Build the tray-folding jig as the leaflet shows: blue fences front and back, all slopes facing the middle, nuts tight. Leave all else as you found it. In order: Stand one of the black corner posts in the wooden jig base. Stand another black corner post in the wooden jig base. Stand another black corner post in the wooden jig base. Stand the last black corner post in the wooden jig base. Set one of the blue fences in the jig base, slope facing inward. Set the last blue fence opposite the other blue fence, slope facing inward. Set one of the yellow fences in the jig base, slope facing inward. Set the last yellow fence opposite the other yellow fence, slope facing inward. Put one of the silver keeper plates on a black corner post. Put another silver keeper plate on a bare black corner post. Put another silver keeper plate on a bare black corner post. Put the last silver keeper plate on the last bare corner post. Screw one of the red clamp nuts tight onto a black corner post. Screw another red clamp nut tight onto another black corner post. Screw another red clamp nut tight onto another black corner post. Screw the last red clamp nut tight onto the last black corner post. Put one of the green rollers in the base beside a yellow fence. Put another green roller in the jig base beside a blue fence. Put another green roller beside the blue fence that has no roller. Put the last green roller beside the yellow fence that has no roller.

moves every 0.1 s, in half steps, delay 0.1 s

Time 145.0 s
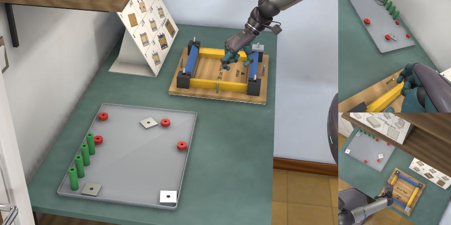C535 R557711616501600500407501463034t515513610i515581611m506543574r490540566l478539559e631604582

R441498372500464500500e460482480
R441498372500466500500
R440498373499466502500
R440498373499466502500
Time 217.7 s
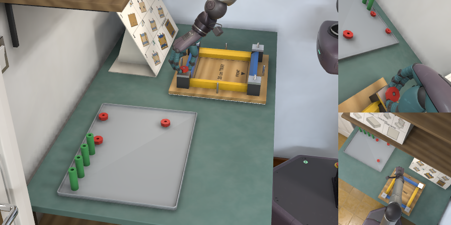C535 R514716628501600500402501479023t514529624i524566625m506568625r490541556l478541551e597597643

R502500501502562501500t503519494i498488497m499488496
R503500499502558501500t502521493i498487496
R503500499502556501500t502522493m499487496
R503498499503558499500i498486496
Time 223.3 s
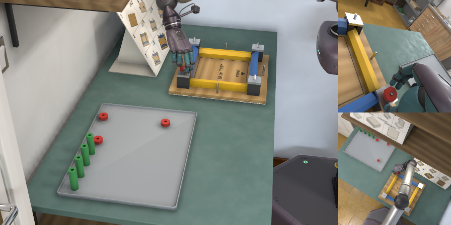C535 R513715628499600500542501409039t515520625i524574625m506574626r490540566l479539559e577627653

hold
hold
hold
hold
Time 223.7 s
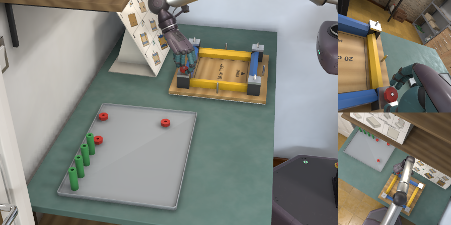C535 R513715628500600500567500426039t515520625i524574625m506574626r490540566l479539559e574633650

R502502501t500506500i499495500m500494500
R502504501
R504504501500502500500i500495500m500494500
Rt500505500i500495500m500494500
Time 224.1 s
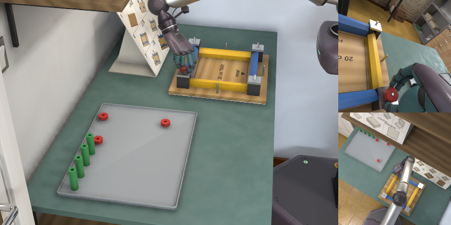C535 R513716628500600501567500426029t515525625i523570626m506569626r490540566l479539559e574634650

Rt500501500i500499500m500499500
R501498503499506502500t502515496i499493498m500493497r500500499l500500499e501494496
R501498503499526502500t503529489i498487495m500487493r500500497l501500497
R501498503499550502500t504532487i498485495m500484493
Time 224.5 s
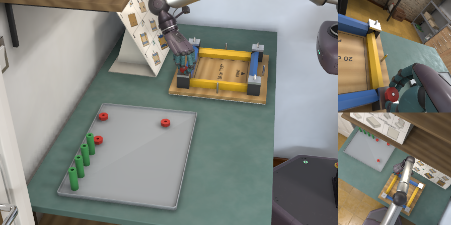C535 R513716628500600501565500424024t515527624i524567625m506567626r490540566l478539559e574633650

R504498501500582500500t503527490i498486496m500485494r500500497
R504496501500606500500t502519494i499490498m500489496r500500497l501500498
R504496501500622500500l500500498
R504496501499630502500t501517495i499492498m499490497r500500497l500500498e561402515
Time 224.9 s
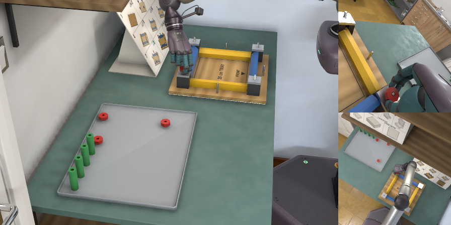C535 R513716628500600501523501403023t515528624i524566625m507566625r491540562l479539556e579623654

R504496501499632502500r499500497l500500498
R504496501499632502500t502518495l500501498
R504498501499632502500r500501497l500501498
R504498501501632503500
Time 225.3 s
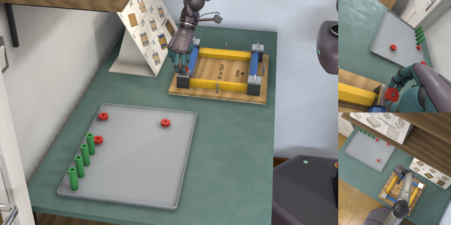C535 R514716628501600500449500414023t514527624i524566625m506566625r490540559l479540553e589607656

R504498501502626501500
R506498500502616501500t503517495i498493498m500492497r499501499l500501499
R504498499502600501500
R504500499502582501500r499501499l500501499
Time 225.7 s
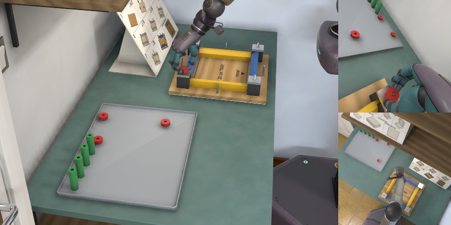C535 R514716628501600500405501470023t514528624i524566625m506567626r490541557l478541552e596598646

R504500499502570501500t503517495i498491498m500489496r500502499
R504500499502562501500t503519494i498489497m500488495
R503500499502558501500t502520494e527558294
R503500499502556501500e533586295
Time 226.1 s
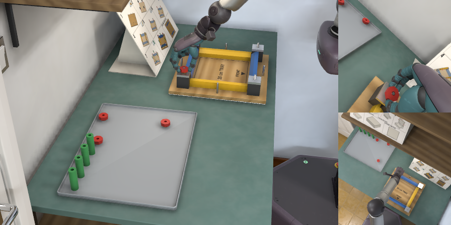C535 R514716628501600500401501512023t516529624i524567625m506567625r490543556l478542551e599598619

R503498499502556501500i498488497
R503498499502560501500t501521493
R501498498503568499500
R501496496503580499500e537684356
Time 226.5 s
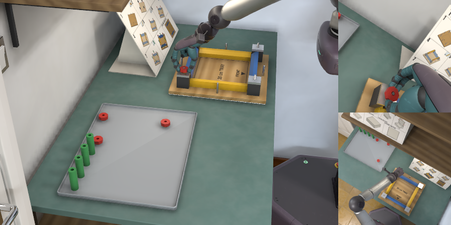C535 R514716628500600499411500545023t516529624i524567625m506566625r490543556l478542551e605613588

R501496496503596499500
R501496496504608499500t500520493
R501498496504620499500t499515496i499492498m500491497
R501498498502624501500t500515496e451604519
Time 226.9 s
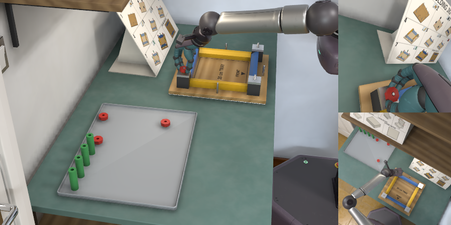C535 R514716628500600499448501586023t515528624i524566625m506566625r490543556l478542551e609642569

R502496501502596501500t502517495i499491497
R504496501502556501500t503519494m500489496
Rt503518495i498492498
hold
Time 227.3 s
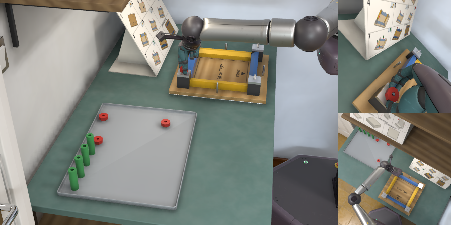C535 R514716628500600501496499600023t514528624i524566625m507567625r490543556l478542551e602655572

hold
hold
R503494499t501511497i499495499m499494498
R503492499500494500500t500502500i500499500m500499500
R502492501500474500500t500498500i500502500m500502500
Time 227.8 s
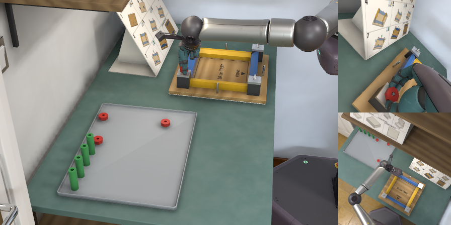C535 R514716628500600501497499600024t514528624i524567625m507567626r490543556l478542551e602655572

R502494501500450500500t500496500i500503500m501503500e529482478
R504496501498418499500t500493499i500506499m500506499r500499501l500499501
R504500501500396500500t500494500i500506500m500506499r500499502l500500503
R505498504500390500500i500503500m500503500r500498506l500499504
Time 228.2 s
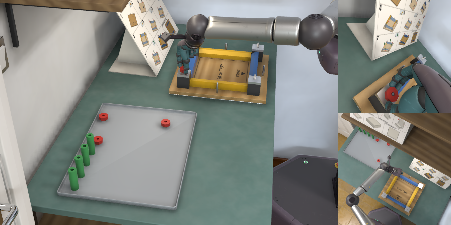C535 R514715627500600500473500596031t514524624i524570625m507571626r490543556l478542551e606652569

R505498504502392501500r500499504l501497504e510360537
R504498506502404501500m500499500r500497504l501498505
R504498506501414503500r500498503
R503498503501424503500r500499503
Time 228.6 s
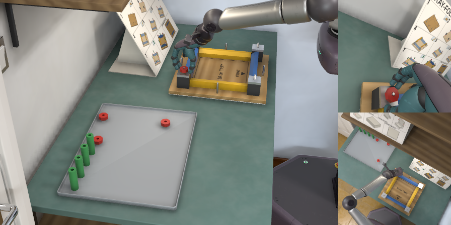C535 R514716628501600500422501562039t514520624i524573625m507574626r490540561l479539556e608630573

R504496501501432503500l500500502
R502496501502438501500r500500502
R502494501500440500500r500501502
R502494501500438500500e471434687
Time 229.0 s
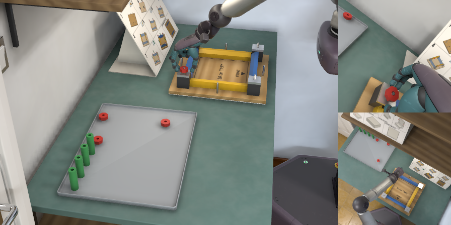C535 R514716628501600500403501525038t514520624i524573625m507573625r490539564l478539559e602605599

R500492500499436502500
R501492498499424502500
R498492499499410502500e480500631
R500494500497394501500e475520597
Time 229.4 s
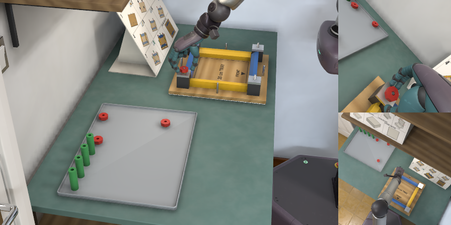C535 R514716628501600501401501488038t514520624i524573625m507573625r490540566l478539560e598596629

R500498500498382499500
R502500501498374499500
R504502501498370499500
R507502505499368497500e441576535
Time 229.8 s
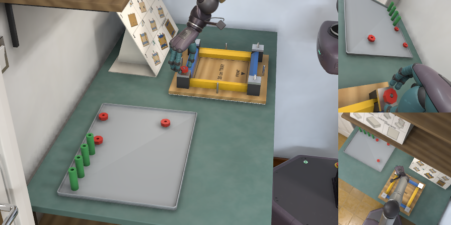C535 R513715628499600501428500431038t514520624i524573625m507573625r490540566l478539560e593601643

R507504505499370497500e438586519
R507504505501400496500
R507504505501440496500
hold
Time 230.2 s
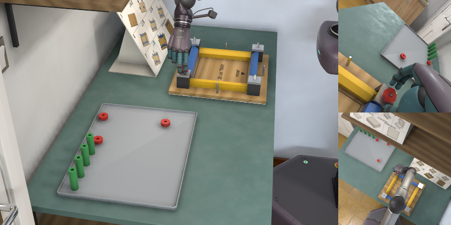C535 R513715628499600500492500400038t514520624i524573625m507573625r490540566l478539560e584613648

hold
hold
hold
R502502501500502500500t501509500i500491500m500492500
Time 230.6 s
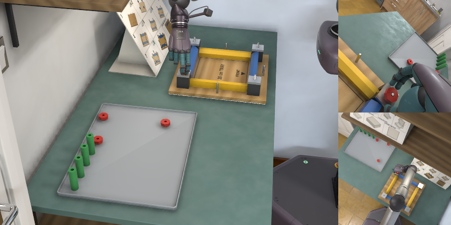C535 R514715628500600501503501400038t514520624i524573625m507573625r490540566l478539560e582615648

R502504501t501512500i500488500m500488500
Rt500512500
R502500501500502500500t501507498i499497498m499497498r500500499l501500499
R503502503500504500500t502523491i498491496m499491495r500500497l501500497
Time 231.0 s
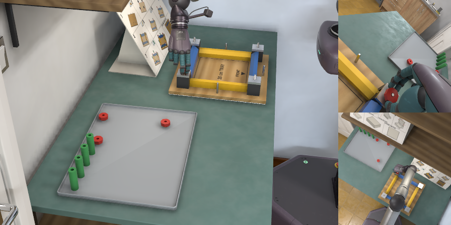C535 R514715628500600501502501400025t515526625i525565626m507566626r490540566l478539560e582615648

R503502503500508500500t504537483i497484493m499485491
R501500503499524502500t504536483i497483494m499483492r500500497
R502498501499548502500t505536483i497482493m499482492r500500497l501500497
R503498499499578502500t505538482i496479493m499479492
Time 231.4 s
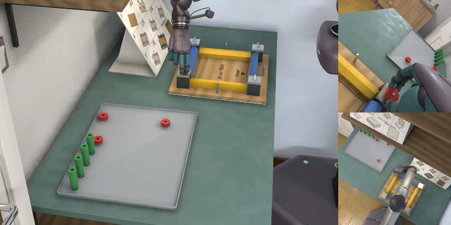C535 R514716628500600501494501400022t515529623i524566625m506567624r490540562l479539557e583614648

R503498499500602500500r500500497
R503498499500620500500r500500497l500500498e550434471
R502498501500626500500m500481491l500500498
R504498501500628500500t503537483i498481493m500483492r500501498
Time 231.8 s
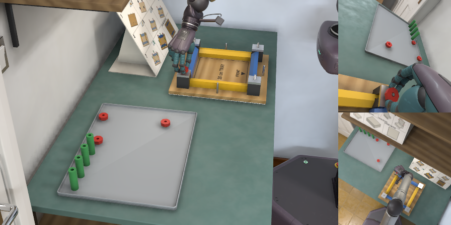C535 R514716628500600500439500421022t516528624i523565625m506565625r491540559l479539554e590605646

R504498501502626501500t503536484i498482494l500501498
R504500501502612501500t502534485i498483494m499484493r499501499
R504500501502596501500t503533486i497484494r499501499
R504502501502580501500t504532487l500501499
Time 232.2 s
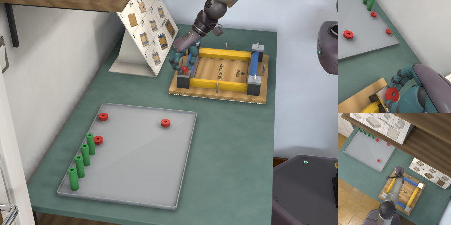C535 R514716628501600500402501478022t513529624i525565625m506567625r490541557l479540552e597597636

R504502501502568501500t505531487r500501499
R504500501502562501500t506530488i497485495m500484493r500501499
R503500503502560501500r500502499l500501500
R503500503502560501500t507531487i496484495m500483493
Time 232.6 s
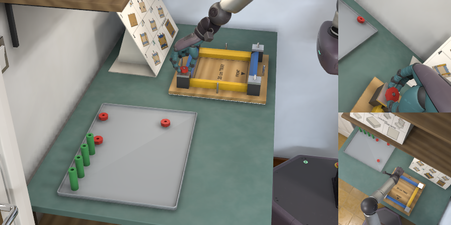C535 R514716628501600500402501519021t512529623i525565625m506567625r490542556l478541551e600601609

R504500501502562501500
R504498501502560501500e536642354
R502498501502556501500t508532487i496483494
R504498501502540501500
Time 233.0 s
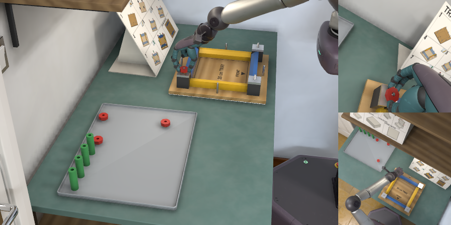C535 R514716628500600500414500551021t512529623i525565625m507567625r490543556l478542551e606619581

hold
hold
hold
Rt510531487
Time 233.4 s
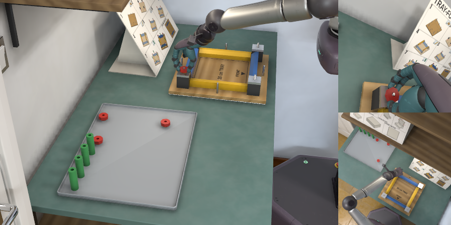C535 R514716628499600500422499562021t512529623i525565625m507567625r490543556l478542551e609631572

hold
Rt505516496i498492498m499491497
R503498503501500498500t499500500i500499500m500499500
R503498503501490498500t500498500i500502500m500502500
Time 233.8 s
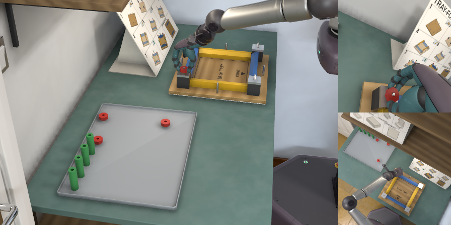C535 R514716628499600500422499562022t512529624i525565625m507567625r490543556l478542551e609631572

R503500503501470498500t500496500i500504500m500504500
R505500504499454497500t501492500i500508500m500508500r500499502l500499501
R503500503499444497500t503492500i499508500m500508500r500500504l500500503
R502498501500442500500t503495501i498505500m500502500r500499503l500499503
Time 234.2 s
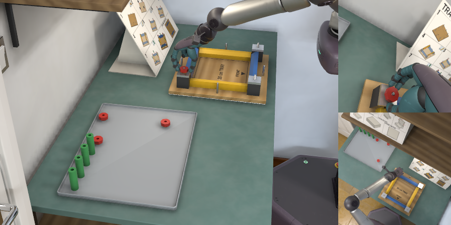C535 R514716628500600500412500548034t512523624i526571626m507574626r490542557l478541552e607623578

R502498501500442500500i498501500r500498506l501498506
R503494499501452503500r500498505e476418638
R502492501t501501500r500500504l500500503
Rr500500502l500500502
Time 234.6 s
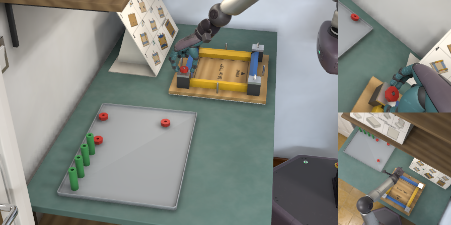C535 R514716628500600500402500519039t514519625i524574626m507574626r490540563l479539558e601604602

Rr500500502
hold
Rl501500501
Rt500506500i500493500m500493500
Rt500512500i500487500m500487500
